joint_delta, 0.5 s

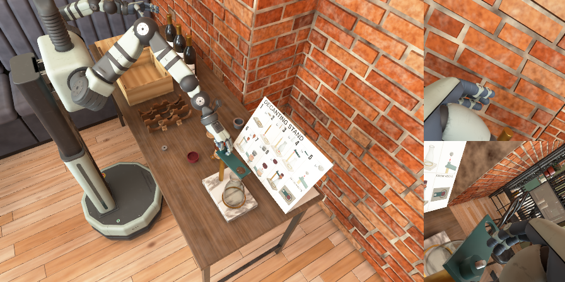R joints 128 -7 -49 108 -3 -7 56, 436 -539 267, -2 -15 -99, 22 -97 14, 46, tips 13 10 104, 20 69 105, 5 69 105, -8 34 55. L joints 141 103 51 130 23 5 -7, 485 270 421, 44 -88 -18, -90 -44 -2, 81, tips 13 10 103, 18 -89 104, 3 -89 105, -11 -90 102. Torso joints 823. Base. Camera 82 -1080 1112, 31 54 -78, 87 -48 1

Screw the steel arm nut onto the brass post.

R565481472496484437456501t500500500i500500500m500500500r500500500 L500499499499499500500500 B500500500
